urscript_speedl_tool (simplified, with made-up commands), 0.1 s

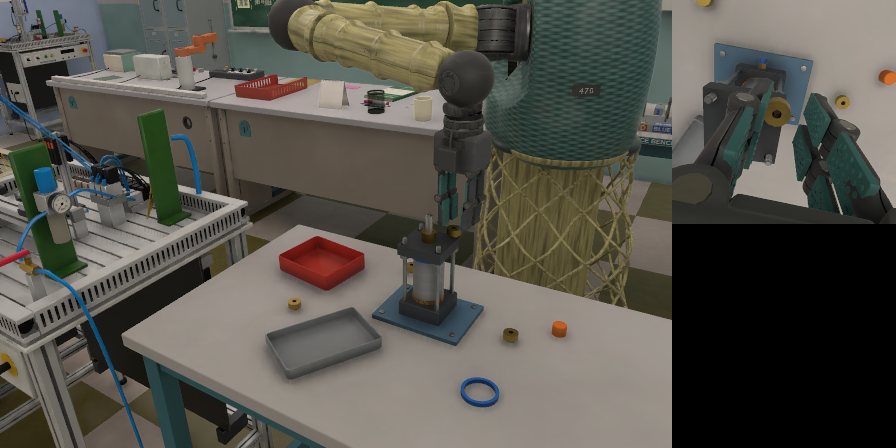R 193 409 886, 0 100 0, 75 0 -66, 30. Base. Camera 607, -2 43 90, 100 5 0

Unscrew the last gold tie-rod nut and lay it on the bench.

speedl(in_tool([-0.012, -0.007, 0.001, 0.00, 0.00, 2.00]), a=5)
rq_move(187)
set_base([0.000, 0.000, 0.00])
